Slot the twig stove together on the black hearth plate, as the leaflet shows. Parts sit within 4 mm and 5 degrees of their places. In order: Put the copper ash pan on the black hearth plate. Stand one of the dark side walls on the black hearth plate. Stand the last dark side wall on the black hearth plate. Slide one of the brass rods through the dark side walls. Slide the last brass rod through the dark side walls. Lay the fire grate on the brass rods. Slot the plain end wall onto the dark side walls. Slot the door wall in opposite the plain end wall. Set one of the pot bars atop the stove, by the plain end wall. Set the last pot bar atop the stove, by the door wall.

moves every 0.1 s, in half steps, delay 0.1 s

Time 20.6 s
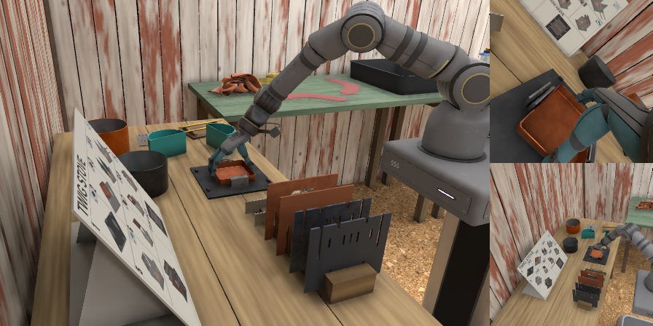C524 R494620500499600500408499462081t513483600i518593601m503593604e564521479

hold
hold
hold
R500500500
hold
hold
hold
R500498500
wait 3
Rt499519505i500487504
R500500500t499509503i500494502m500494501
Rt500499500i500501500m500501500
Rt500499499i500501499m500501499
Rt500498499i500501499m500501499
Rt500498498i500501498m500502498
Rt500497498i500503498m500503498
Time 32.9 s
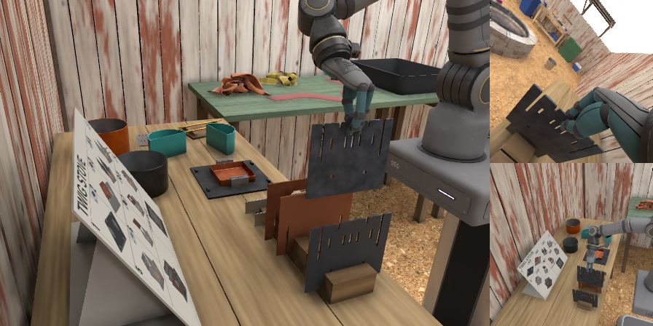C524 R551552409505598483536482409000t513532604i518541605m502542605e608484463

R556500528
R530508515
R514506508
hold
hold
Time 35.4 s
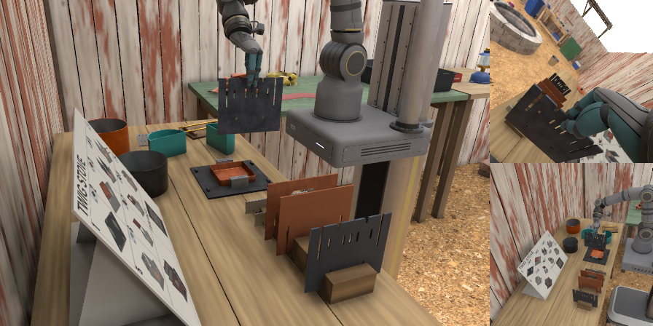C524 R502552481504598482537482409000t513532604i518541605m502542605e557483535

Rt506534480i497478487 B505484500
hold
hold
hold
hold
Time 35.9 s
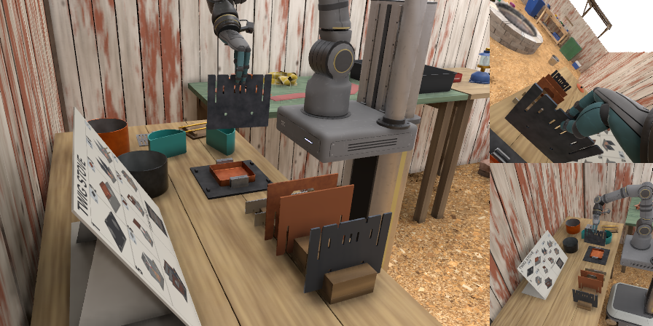C524 R499552485503598482537482409000t513532604i518541605m502542605e554483539

hold
R500522504
R500550507
R501584510
R500606512499502502500
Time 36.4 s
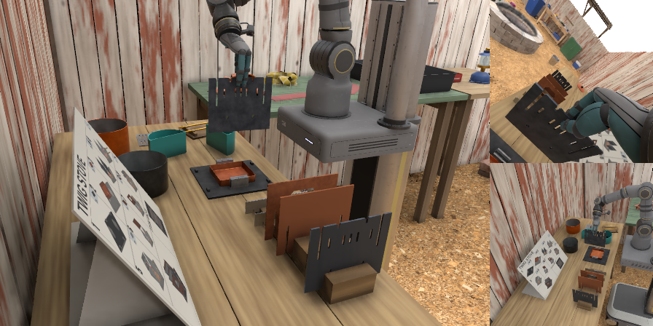C524 R499557485504598482537482409000t513532604i518541605m502542605e552483538

R501614514
R501608514
R500588512
R502564508
R501536505
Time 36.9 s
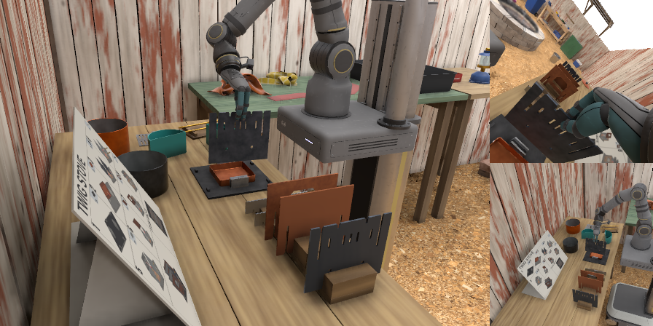C524 R499579487503598482536482409000t513532604i518541605m502542605e542486533

hold
hold
hold
hold
R500500500499500502500
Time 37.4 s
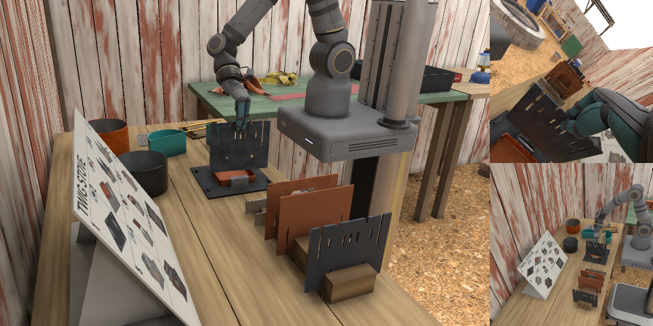C524 R500582488503598482536482408000t513532604i518541605m502542605e541487533

R500504500
R500508500498500503500
R500510500498500503500
R500510500500498504500
R501510498500498504500
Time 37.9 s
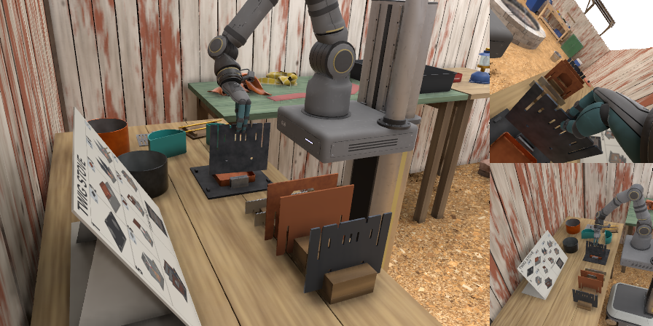C524 R500584488501598481536482409000t513532604i518541605m502542605e540487533

R501512498
R500512500
R500512500
R500512500
R500512500m502487492
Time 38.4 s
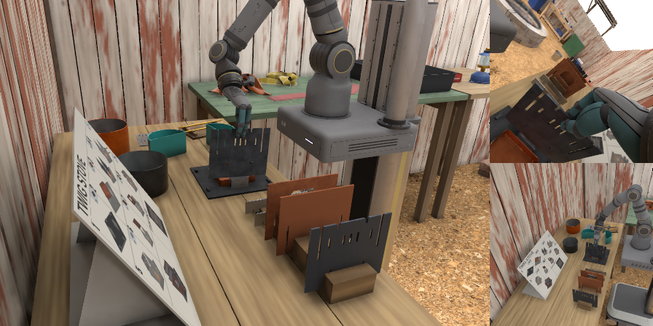C524 R500587487499598481538483409000t513532604i518541605m502542605e538488532

R500510500
R499510497
R499510497m501488493
R502512497
R502510497
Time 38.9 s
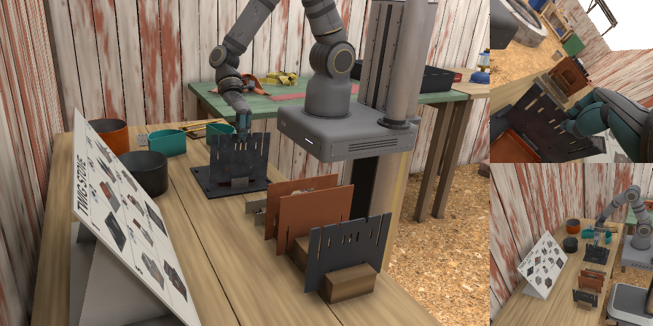C524 R500590487499598481538483409000t513532604i518541605m504542605e536489531

R504510498
R506506501498500499500
R508504502
R503504502500500496500
R497504501502500492500
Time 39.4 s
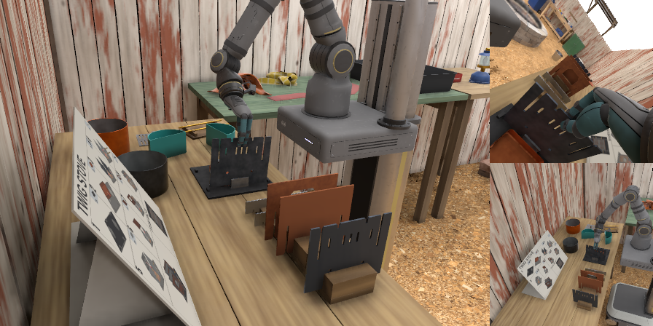C524 R501592486500598481537482409000t513532604i518541605m503542605e535489530

R492506498504500489500
R490508497505500487500
R490508497504500489500
hold
R499502502
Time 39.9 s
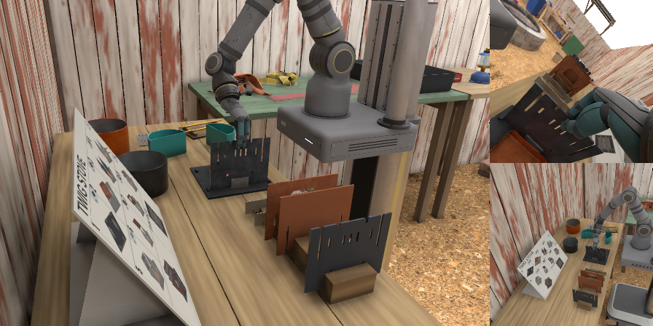C524 R500594486507598484536482408000t513533604i518542605m503542605e531492529

R499496502500500500500
R502498501
R502498501
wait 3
R511494504496500507500
R518490506494500515500
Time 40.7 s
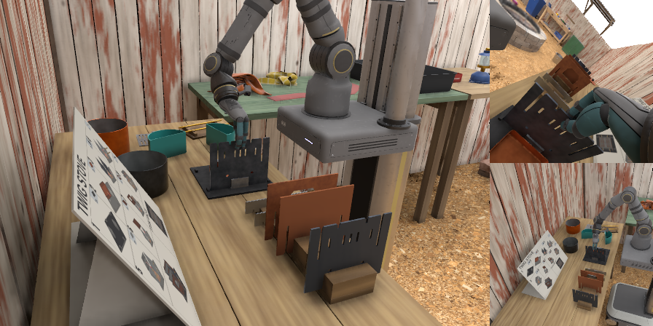C524 R500594486506598483536482408000t513533604i518542605m503542605e532491529

R516494505496498511500
R506502501500498500500
R495508497503500490500
R491510495505500487500
R495508497504500489500
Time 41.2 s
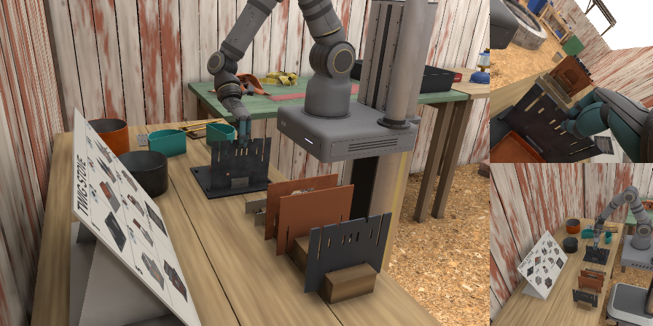C524 R500593486505598483537482409000t513533604i518542605m503542605e532491529

hold
hold
R503502502
hold
hold
R500496500500500500500
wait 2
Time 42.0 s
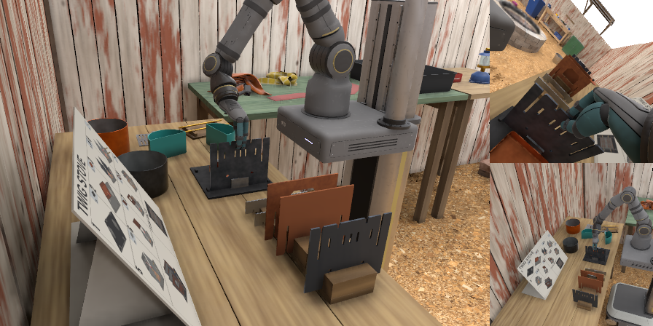C524 R500594485508598484536483408000t513533604i518542605m503542605e531492528

hold
hold
hold
hold
Rt507534480i498478488
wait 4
R500500500t505528486i499482491m501490494
Rt502512496i500493497m501496498
Rt500499500i500501500m499500500
Rt500499500m499501500
Rt500499500i500502500m499502500
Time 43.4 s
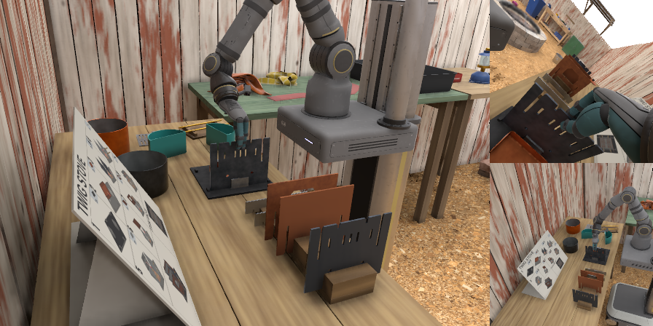C524 R500594485508598484536482408000t513531605i518543606m503543606e531492528

Rt500499500i500502500m500502500
Rt500496500i500506500m500506500
R499498502t500491499i500510499m500510499
Rt500493500i500508500
Rt500497500m500505500
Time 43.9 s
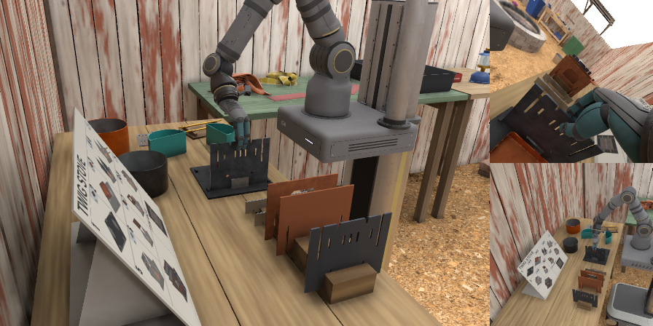C524 R500594485508598484536482408013t513525604i517551605m503551605e531492528

Rt500501500
R501498503
R502496501t500501500
R503482502
R502468501
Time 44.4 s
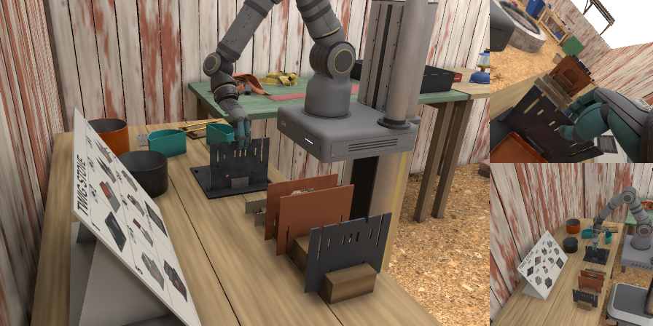C524 R500593485508598484536482408017t513524604i518554606m503554606e532491529

R499454502
R499448502
R499454502
R500464500
R497478501
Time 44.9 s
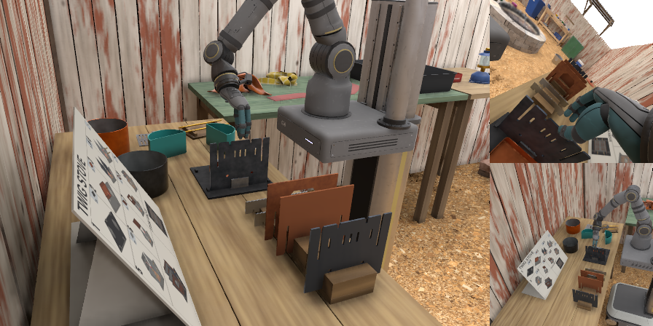C524 R500585486508598484536482408017t513524604i518554606m503554606e537488531

hold
hold
R500498500
hold
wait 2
R506480485t500499500i500502500m500502500
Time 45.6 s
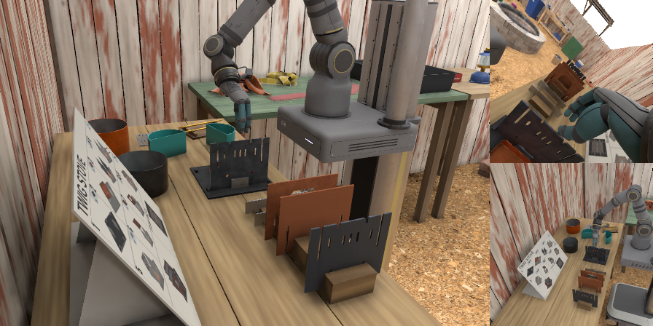C524 R500582485508598484536482408017t513524604i518554606m503554606e539488532

R517464463
R535458428
R553468397t500499500
R564480375
R569486366
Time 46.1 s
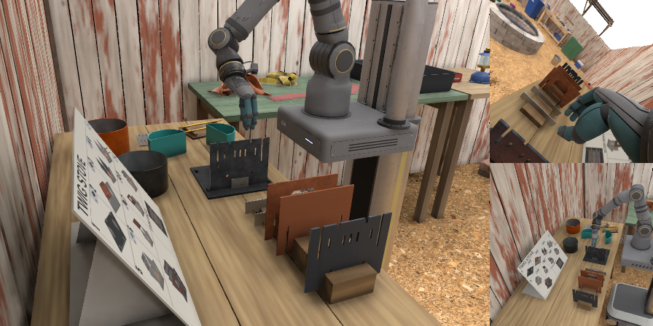C524 R506577473508598485536483408020t512523604i518556606m503556606e544486531

R570490365
R571494363497500501500
R571496363
R571498363
R571498363
